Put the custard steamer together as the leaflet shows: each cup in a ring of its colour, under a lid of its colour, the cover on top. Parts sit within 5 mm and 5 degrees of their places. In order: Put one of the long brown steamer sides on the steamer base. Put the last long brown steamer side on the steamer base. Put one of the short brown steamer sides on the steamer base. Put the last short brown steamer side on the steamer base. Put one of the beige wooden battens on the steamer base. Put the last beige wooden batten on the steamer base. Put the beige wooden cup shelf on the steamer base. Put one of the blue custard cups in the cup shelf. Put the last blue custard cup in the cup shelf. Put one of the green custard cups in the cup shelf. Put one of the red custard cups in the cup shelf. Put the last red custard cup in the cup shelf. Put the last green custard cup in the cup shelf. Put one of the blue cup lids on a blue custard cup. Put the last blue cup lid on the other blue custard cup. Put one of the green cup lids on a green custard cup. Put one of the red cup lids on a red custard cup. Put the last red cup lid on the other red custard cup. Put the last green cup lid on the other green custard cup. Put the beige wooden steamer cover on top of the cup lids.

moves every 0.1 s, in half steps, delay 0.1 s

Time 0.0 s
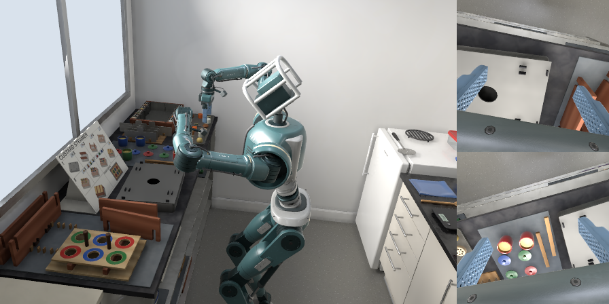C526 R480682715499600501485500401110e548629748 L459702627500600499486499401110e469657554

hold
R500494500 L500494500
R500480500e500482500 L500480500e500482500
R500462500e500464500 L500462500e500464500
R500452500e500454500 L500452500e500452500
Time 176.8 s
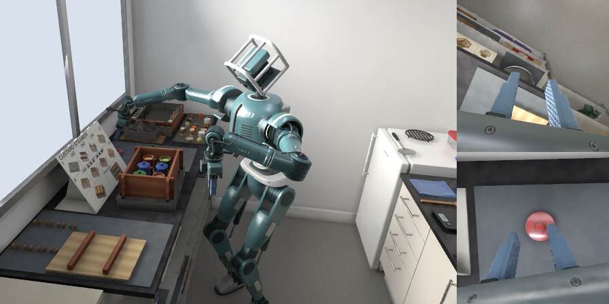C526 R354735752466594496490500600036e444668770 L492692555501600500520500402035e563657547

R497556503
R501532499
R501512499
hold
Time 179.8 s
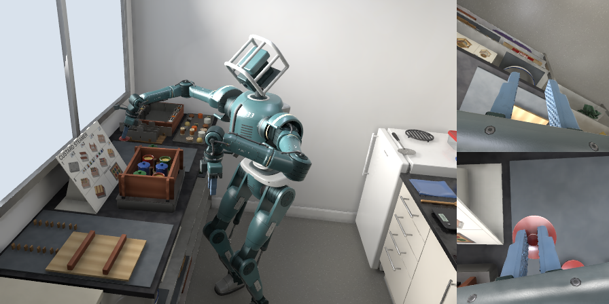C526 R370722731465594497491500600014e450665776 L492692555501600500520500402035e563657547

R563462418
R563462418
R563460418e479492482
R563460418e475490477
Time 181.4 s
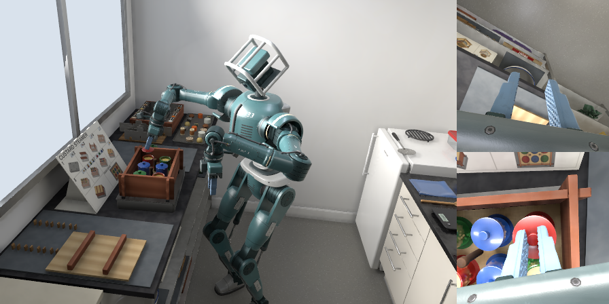C526 R409712681466594497491500600014e435666757 L492692555501600500520500402035e563657547

R500498500
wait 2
R500514500
R501530501499500501500
R501540501e503504506
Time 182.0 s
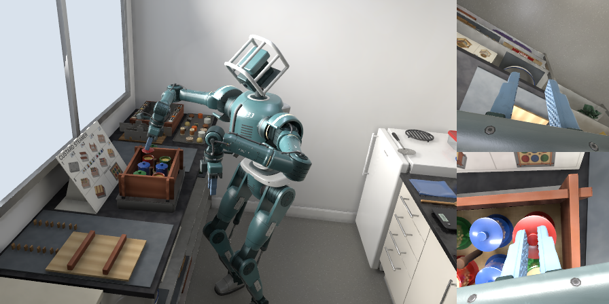C526 R409714681466594497491500600014e435666757 L492692555501600500520500402035e563657547

R501540501
R500530500
R500522500
R500512500
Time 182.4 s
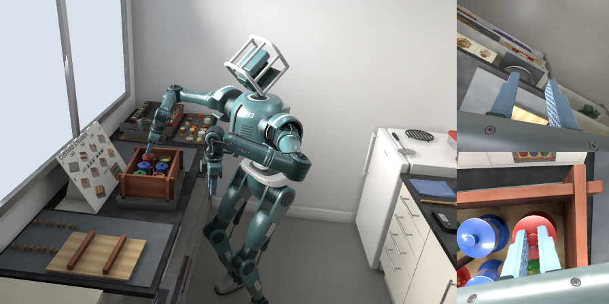C526 R409722681466594496491501600014e435668758 L492692555501600500520500402035e563657547

R500504500500498500515
hold
R500500500
hold
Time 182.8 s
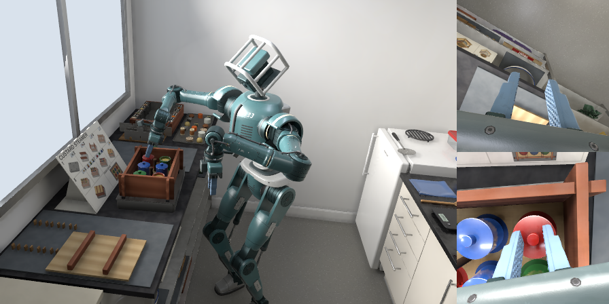C526 R409722681466594496490501600029e436668758 L492692555501600500520500402035e563657547

hold
hold
R500476500
R500454506500500500507
R496442524501498496500
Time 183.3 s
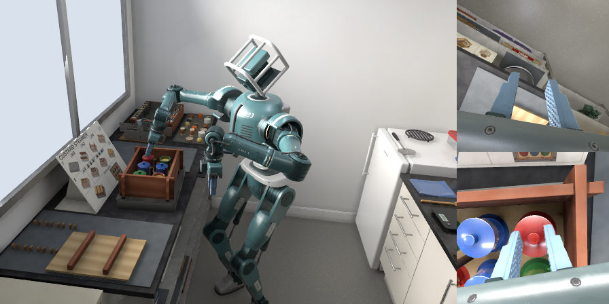C526 R409719681466594496490501600029e436668758 L492692555501600500520500402035e563657547

R494448548503496492500
R488472576504494490500
R486502596504490487500
R483522605504488484500
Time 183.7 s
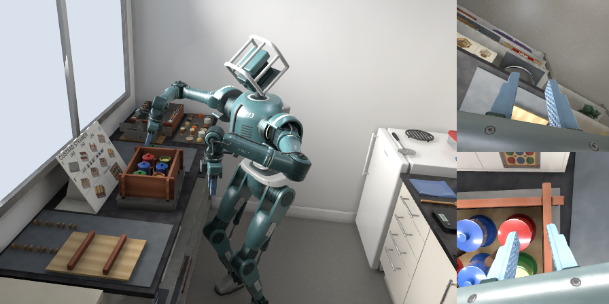C526 R407711693471596497487499599036e440664765 L492692555501600500520500402035e563657547

R483526605504490484500
R485526605504490484500
R485524605503488486500
R484524606503488486500
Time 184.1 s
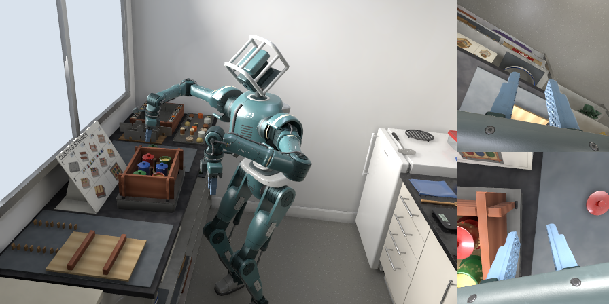C526 R404716715482598498479498598036e452664779 L492692555501600500520500402035e563657547

R483526605504488487500
R484530603506490486500
R485536599503490486500
R487550586501490487500
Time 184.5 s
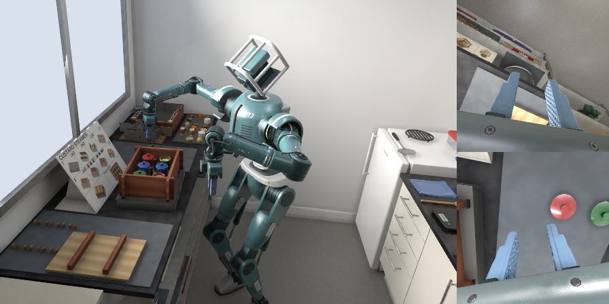C526 R400722737492600499471499596036e460662785 L492692555501600500520500402035e563657547

R488566571501492490500
R493578549503494494500
R496582530501496496500
R499570513
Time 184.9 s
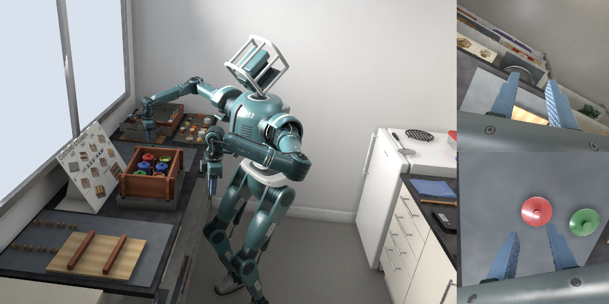C526 R398736750499600500465500594036e462662786 L492692555501600500520500402035e563657547

R500554503
R500530500
hold
hold
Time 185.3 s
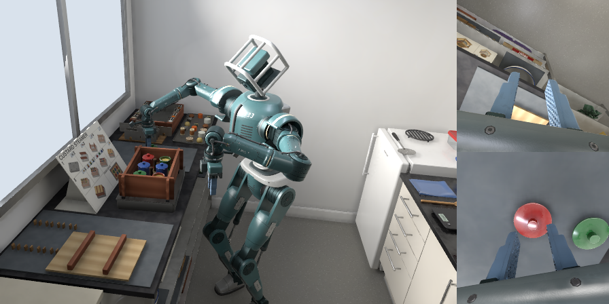C526 R398746751500600500465500594036e459664785 L492692555501600500520500402035e563657547

hold
R500516500501500501500
R500534500
R500540500
R500532500
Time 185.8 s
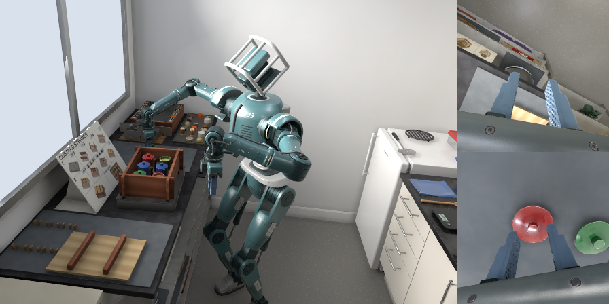C526 R398750751499600500465499594036e458665784 L492692555501600500520500402035e563657547

R500520500
R500508500500500500464
R500502500
R500502500
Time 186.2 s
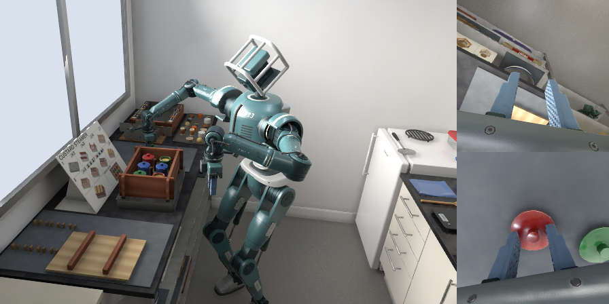C526 R398754751499600500465499594024e457666783 L492692555501600500520500402035e563657547

hold
hold
hold
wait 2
R500476500
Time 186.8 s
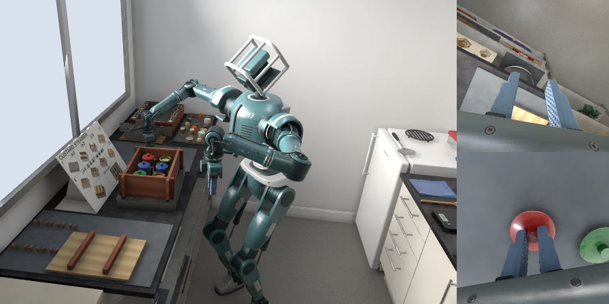C526 R398754751499600500465499594014e457666783 L492692555501600500520500402035e563657547

R500448497
R503416492
R506400483
R509394469
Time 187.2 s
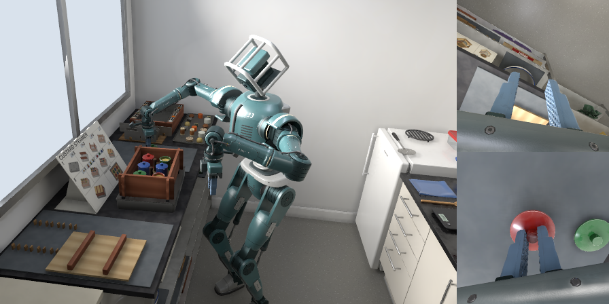C526 R398744750499600500465499594014e460664785 L492692555501600500520500402035e563657547

R511400455
R516412436
R520424421
R524440408
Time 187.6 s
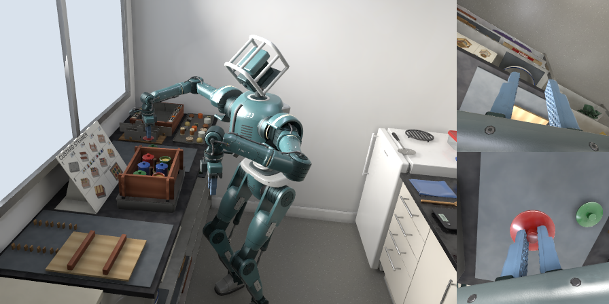C526 R401723742499600500465499594014e461662786 L492692555501600500520499402035e563657547

R527456403
R529470395e452500463 Le501500501
R529480393e446498455
R530484391e442500447
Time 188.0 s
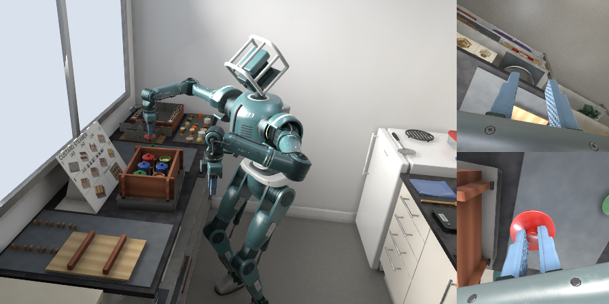C526 R406713721499600500465499594014e453663780 L492692555501600500520499402035e563657547

R530488391e442504442
R529488390e442500433
R530488391
R530488391
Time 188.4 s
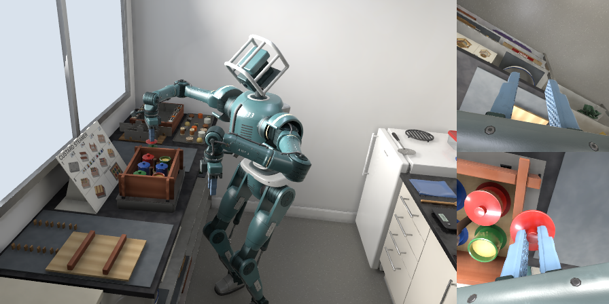C526 R412710699499600500465499594014e441663767 L492692555501600500520499402035e563658547

R529486390
R529486390
R529486393
R530488391
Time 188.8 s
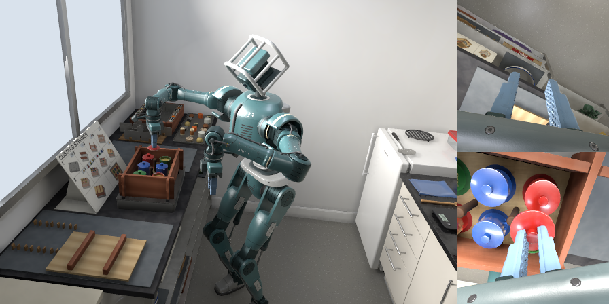C526 R419708676499600500465500594014e431663749 L492692555501600500520499402035e563658547

R530488391e478488398 Le500500500
R530488391
R529488395499500501500
R524502411
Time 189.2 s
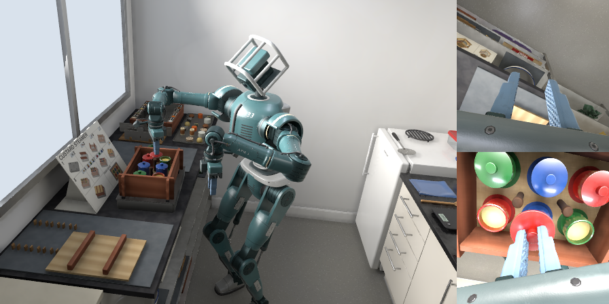C526 R425705653500600500465500594014e426661727 L492692555501600500520499402035e563658547

R519520431
R510538462
R503544486
R500530500
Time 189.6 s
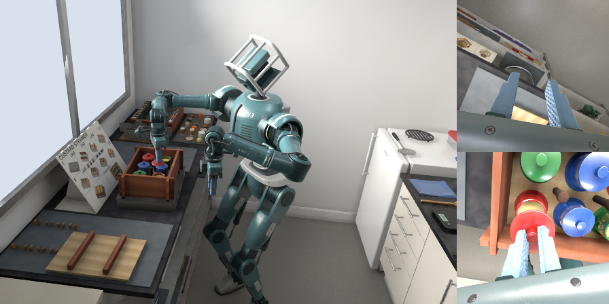C526 R429708638499600500465500594014e426662712 L492692555501600500520499402035e563658547

R500510500
R500500500
hold
R500502500
R500516500500500497500
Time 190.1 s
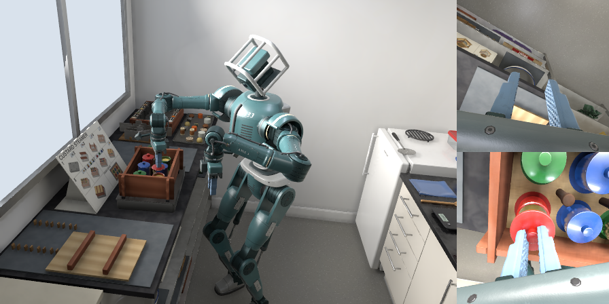C526 R429712638499600500465500594014e426664712 L492692555501600500520500402035e563658547

R500530500501500496500
R500538500
R500538500
R500532500
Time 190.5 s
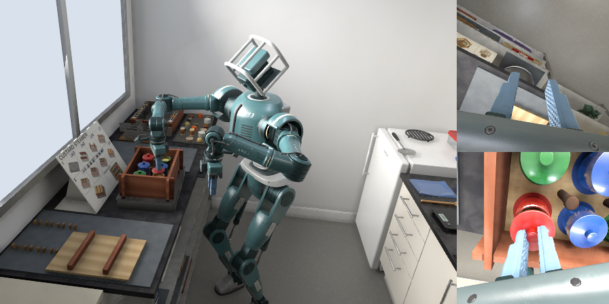C526 R429717638501600500465500594014e426667712 L492692555501600500520500402035e563658547

R500522500
R500512500
R500504500500500500515
hold
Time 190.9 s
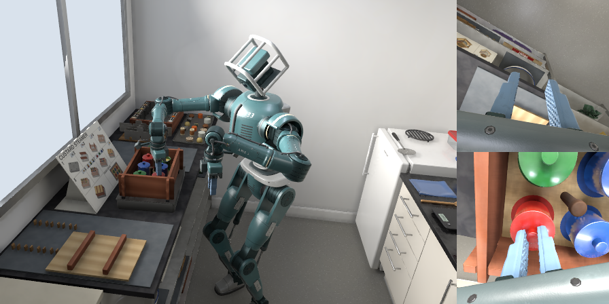C526 R429723638501600500465500594014e427669712 L492692555501600500520500402035e563658547

R500500500
hold
hold
hold
R499476501
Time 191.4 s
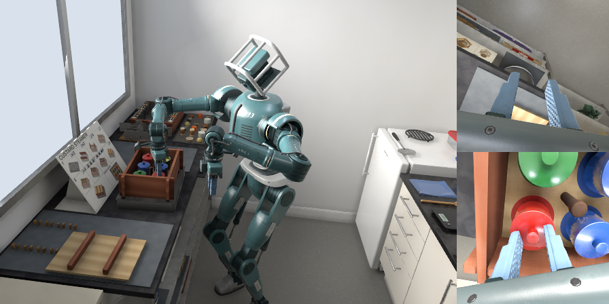C526 R429723638501600500465500594029e427669712 L492692555501600500520500402035e563658547

R499450504500500500507
R496432521
R493434544
R484456575
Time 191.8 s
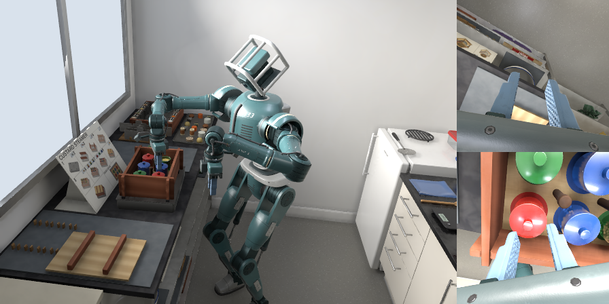C526 R428711642501600500465500594036e426664716 L492692555501600500520500402035e563658547

R477484602
R476502620
R475506626
R474508627
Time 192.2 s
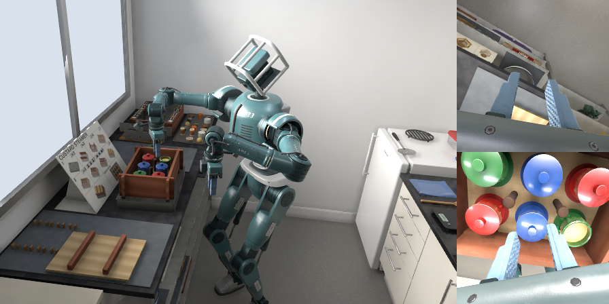C526 R424709662501600500465501594036e427664733 L492692555501600500520500402035e563658547

R474510627
R474512627
R474514627
R473516626
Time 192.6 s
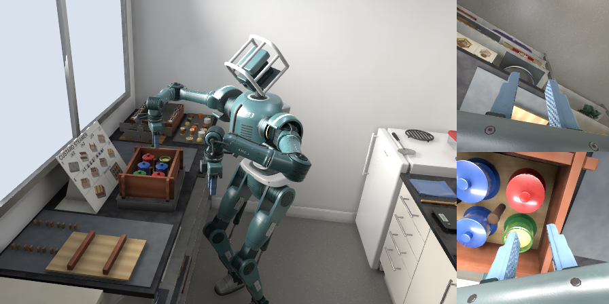C526 R418711689501600500465500594036e435665758 L492692555501600500520500402035e563658547

R474520624
R474522624
R475524626
R475526626500500503500
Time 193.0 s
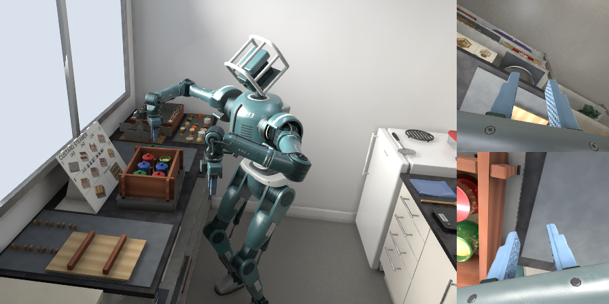C526 R413715715501600500465500594036e450664777 L492692555501600500520500402035e563658547

R474528624
R474530624
R474530622e549494530
R474532622e542500523 Le503494500
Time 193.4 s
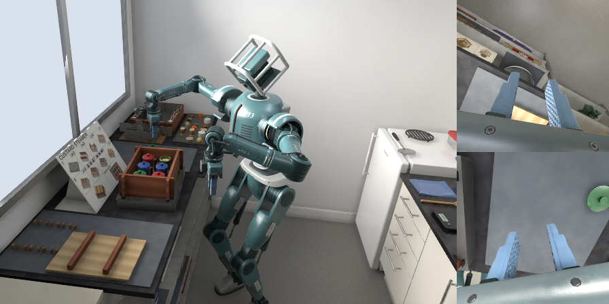C526 R407721741500600500465500594036e464661788 L492692555501600500520500402035e563658547

R474536622
R477540616
R480544605
R484560578
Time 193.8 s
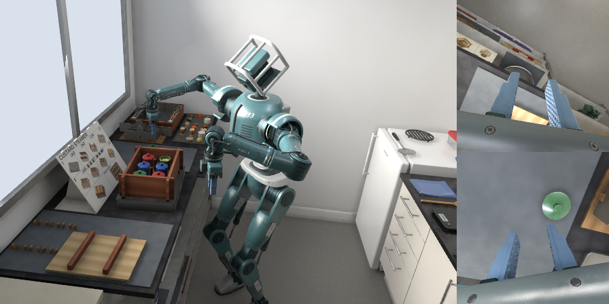C526 R402729766500600500465500594036e471660791 L492692555501600500520500402035e563657547

R490576547
R494572520
R497556506
R500530500
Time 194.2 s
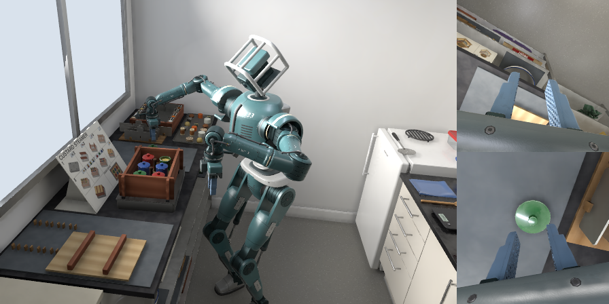C526 R400743775500600500465500594036e469661790 L492692555501600500520500402035e563657547

hold
hold
R500500500
R500504500
R500518500
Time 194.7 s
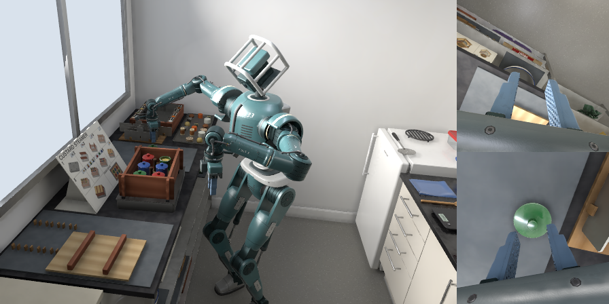C526 R400745775499600500465499594036e468661790 L492692555501600500520500402035e563657547

R500534497
R500538497
R500534500
R501522501
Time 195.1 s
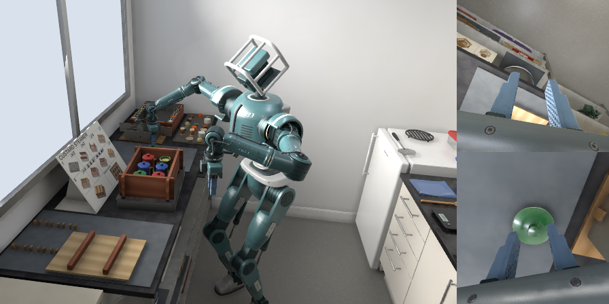C526 R400751775499600500465500594036e466662788 L492692555501600500520500402035e563657547

R500510500500500500464
hold
hold
R500500500
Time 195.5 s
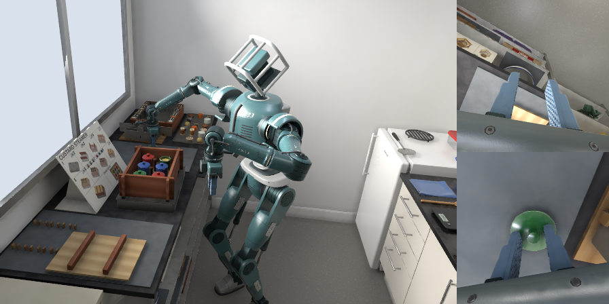C526 R400754775500600500465500594024e464663788 L492692555501600500520500402035e563657547

hold
hold
hold
hold
R500476500
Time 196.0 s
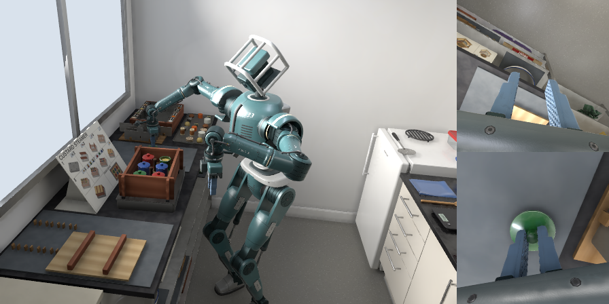C526 R400754775499600500465499594014e464663788 L492692555501600500520500402035e563657547

R501448496
R504420484
R510406468e535492519
R517410443e531498514
